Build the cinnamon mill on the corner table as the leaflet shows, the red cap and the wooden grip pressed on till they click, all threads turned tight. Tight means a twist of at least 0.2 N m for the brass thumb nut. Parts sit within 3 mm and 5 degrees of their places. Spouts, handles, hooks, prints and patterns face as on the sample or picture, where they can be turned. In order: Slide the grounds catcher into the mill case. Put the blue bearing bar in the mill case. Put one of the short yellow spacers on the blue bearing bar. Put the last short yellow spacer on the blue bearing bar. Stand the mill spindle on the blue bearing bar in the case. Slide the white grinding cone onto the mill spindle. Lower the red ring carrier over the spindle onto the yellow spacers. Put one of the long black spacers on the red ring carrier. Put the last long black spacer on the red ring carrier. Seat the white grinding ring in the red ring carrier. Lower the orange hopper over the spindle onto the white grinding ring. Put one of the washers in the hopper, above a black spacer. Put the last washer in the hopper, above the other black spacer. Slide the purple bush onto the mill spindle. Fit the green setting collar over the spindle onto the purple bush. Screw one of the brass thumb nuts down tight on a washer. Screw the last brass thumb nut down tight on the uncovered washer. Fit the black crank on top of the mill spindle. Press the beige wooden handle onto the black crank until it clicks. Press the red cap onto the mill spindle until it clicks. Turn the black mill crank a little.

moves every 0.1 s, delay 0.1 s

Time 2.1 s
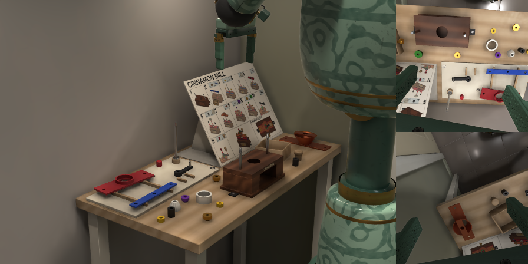C519 R623595682500600500427500432110e678509647 L525581633500600500427500432110e518533561

hold
hold
L499500499500501500500
L495501498500505500500
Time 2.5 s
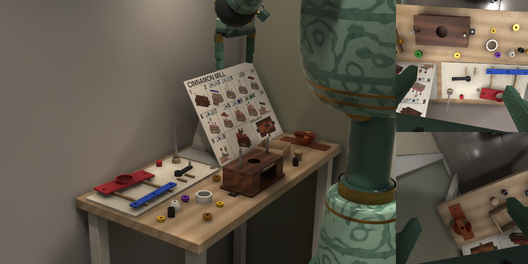C519 R623595682500600500427500432110e678509647 L525581633500600500426500432110e518533561

L490502497500510500500e490497498
L486503496500515501500e484494497
L481505495500519501500e481493495
L476506493499522500500e478491493
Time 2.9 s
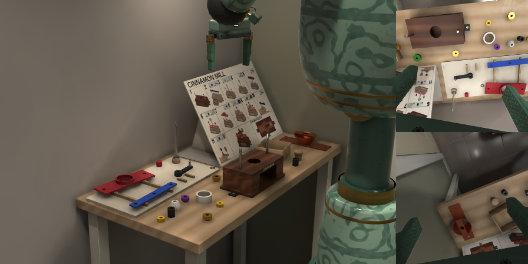C519 R623595682500600500427500432110e678509647 L519582632499600500415499447110e514531560

L470506489499525500500e474489491
L465506487499527500500e473488489
L461506485499528499500e472486487
L458505482499529499500e471484486
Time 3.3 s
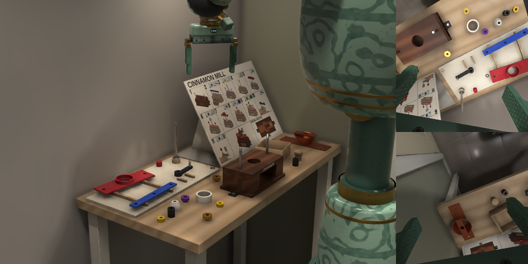C519 R623595682500600500427500432110e678509647 L505586627499600499401498484110e503527556

L457504480499528499500e472483484
L456503478499526499500e473482483
L456501477500525499500e474481482
L458499478501522499500e478483482
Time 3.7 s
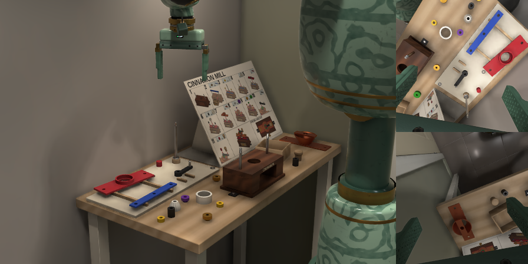C519 R623595682500600500427500432110e678509647 L486588619499600498403500525110e491519549

L461499478501519499500e481485483
L466498480501517500500e484487485
L473497483501514500500e487488487
L479498487501510500500e491491490
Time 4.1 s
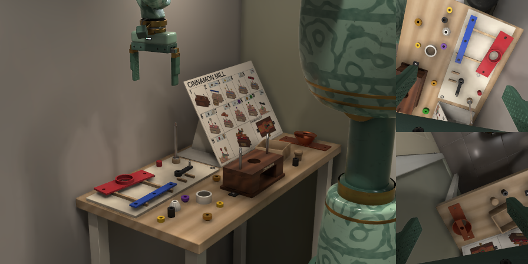C519 R623595682500600500427500432110e678509647 L469587610500600499414500552110e482513542

L486498491500506500500e495495494
L493499495500503500500e498497497
hold
hold
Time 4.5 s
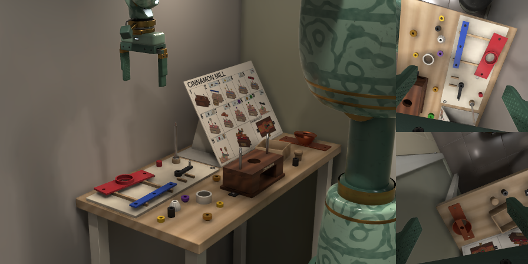C519 R623595682500600500427500432110e678509647 L464587606500600500419500558110e479510539

hold
hold
hold
R496502500499503500500
R488505500498510501500
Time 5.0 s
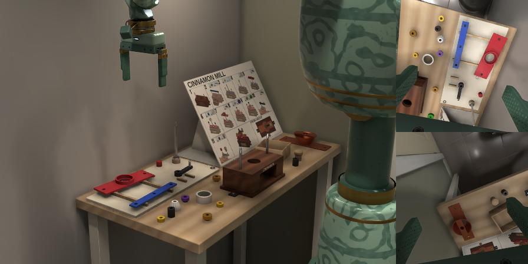C519 R623595682500600500426500433110e678509647 L464587606500600500419500558110e479510539

R478508499497517502500e485513505
R468510500496523502500e476515509
R457510501495527501500e467517511
R447507501495529500500e458516513
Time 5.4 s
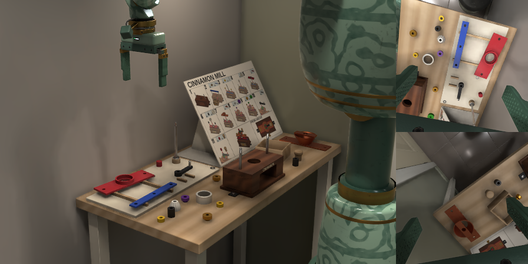C519 R612599682497600494410495457110e671514649 L464587606500600500419500558110e479510539

R440501502496531499500e450511515
R437494505498531497500e445505515
R437486507500530496500e444497513
R441480509502527496500e446490511
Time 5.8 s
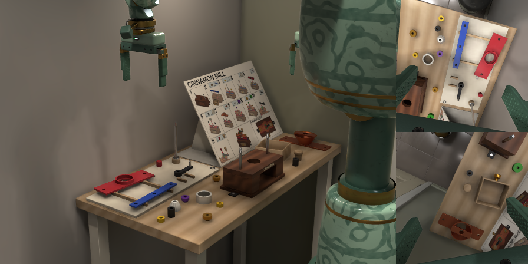C519 R585599684496599491400496503110e649520656 L464587606500600500419500558110e479510539

R448476510504524497500e450485509
R457474510505521497500e459483505
R468477509506516498500e469484503
R480484506504511499500e479489502
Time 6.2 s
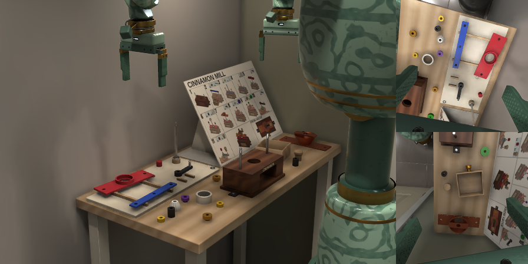C519 R563589689499600497407501538110e627514660 L464587606500600500419500558110e479510539

R491491503502506500500
R498497500501501500500
hold
hold
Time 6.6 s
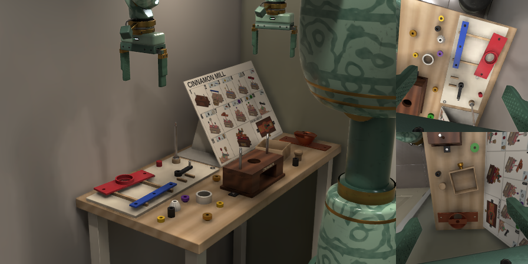C519 R559586690500600500410500544110e622511660 L464587606500600500419500558110e479510539

hold
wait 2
R500501500 L501501499
R500505500e500508499 L501505499e501509499
R500510499e501514499 L500510500e501517498
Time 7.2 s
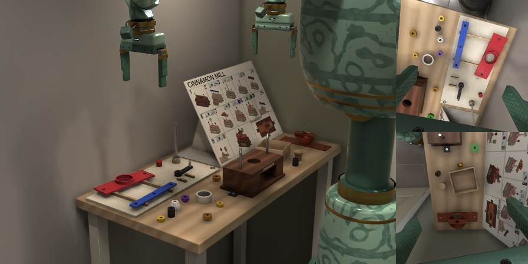C519 R559586690500600500410500544110e621511660 L464587606500600500419500558110e479510539

R501514499e501518500 L500514500e501521499
R501517500e501521500 L500517500e501523499
R500521500e500524499 L501521500e501525499
R500524500e499526499 L501524499e502527499
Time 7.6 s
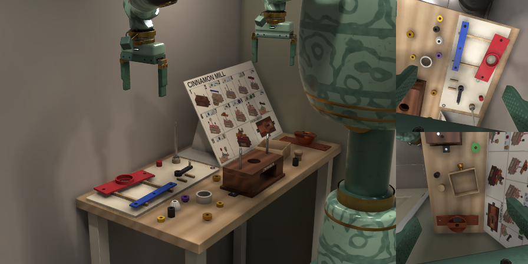C519 R559594690500600500410500544110e622518660 L464595606500600500419500558110e480519538

R500524500e500525499 L500524499e502527500
R500523499e500524499 L500523500e501525500
R500522499e500523500 L500522500e501525500
R501521500e501522500 L500521500e500524499
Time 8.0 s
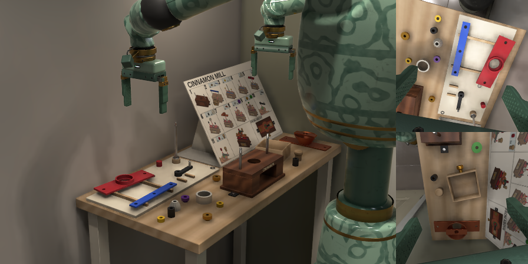C519 R559604690500600500410500544110e622530659 L464605606500600500419500558110e481531538

R501520500e501523500 L500521499e500523499
R500518500e501521500 L500519499e499522499
R500519500e500521501 L501519500e499522499
R501520500e501522501 L501519500e499523499
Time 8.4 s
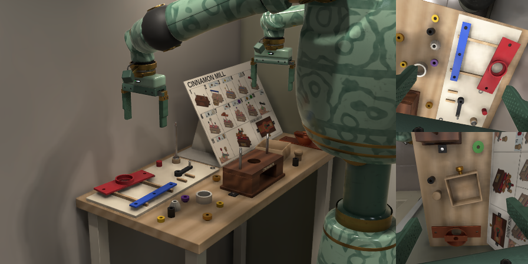C519 R559613690500600500410500544110e622540659 L464615606500600500419500558110e481541538

R500520499e501522501 L500520499e499523499
R500520499e501522501 L500520499e499522499
R501520499e501522501 L500520500e499523500
R501519500e501522501 L500520500e499523500
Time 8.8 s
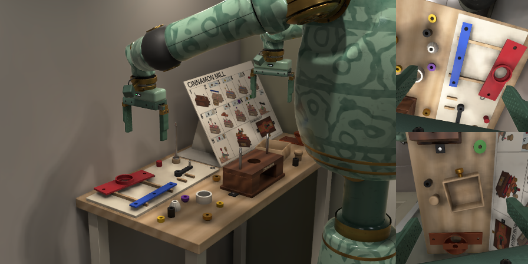C519 R559623690500600500410500544110e622550660 L464624606500600500419500558110e480551537

R500520500e500522501 L501520500e499522499
R500520500e500521501 L500519499e498522499
R500520499e501521502 L500519499e498522499
R500519499e501521502 L500520499e498522500
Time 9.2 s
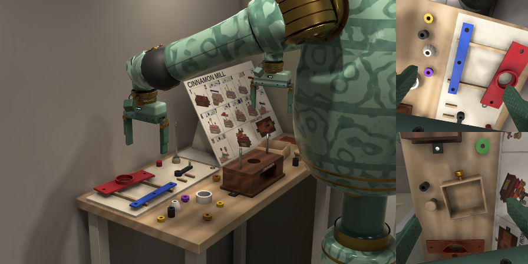C519 R559632690500600500410500544110e622559660 L464633606500600500419500558110e480561537

R500518500e501521502 L500519500e498522500
R500519500e501521502 L500519500e498522500
R500519500e501521502 L501519500e498522499
R500519500e501521502 L501519499e498522499
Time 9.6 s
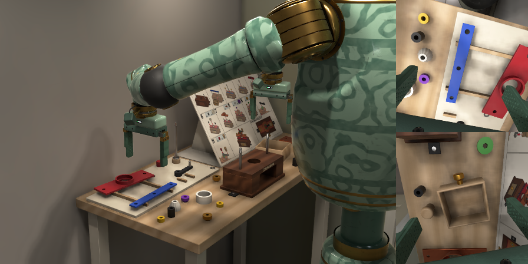C519 R559641690500600500410500544110e623569661 L464642606500600500419500558110e479571537

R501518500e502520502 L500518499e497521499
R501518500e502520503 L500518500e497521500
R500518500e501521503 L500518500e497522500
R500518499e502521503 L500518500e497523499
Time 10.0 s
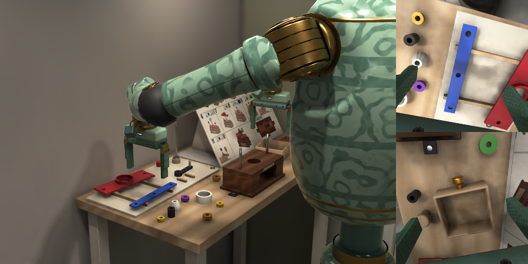C519 R559649690500600500410500544110e624578662 L464650606500600500419500558110e477581536

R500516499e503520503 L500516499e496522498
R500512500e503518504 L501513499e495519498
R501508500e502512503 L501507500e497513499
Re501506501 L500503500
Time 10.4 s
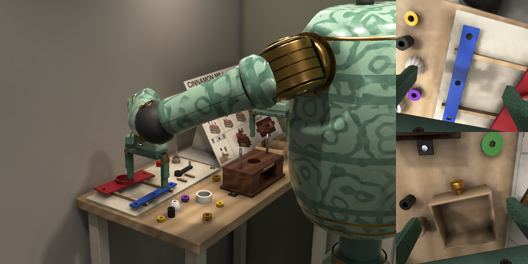C519 R559656690500600500410500544110e624587664 L464657606500600500419500558110e476590535

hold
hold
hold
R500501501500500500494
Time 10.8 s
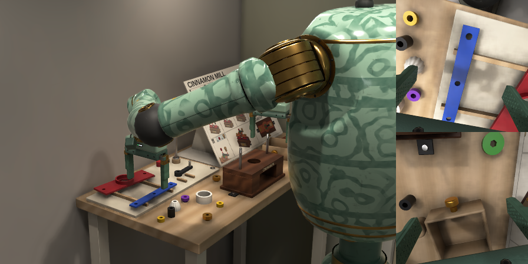C519 R559656690500600500410500544110e625588664 L464657606500600500419500558110e475592535

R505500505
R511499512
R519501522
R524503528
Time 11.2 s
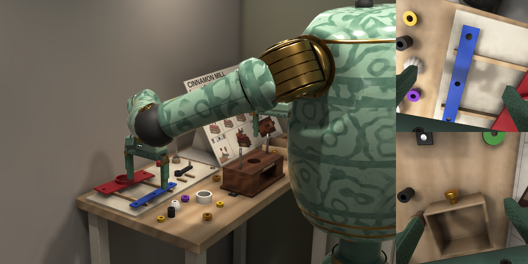C519 R562656694500600500410500544104e626588664 L464657606500600500419500558110e475592535

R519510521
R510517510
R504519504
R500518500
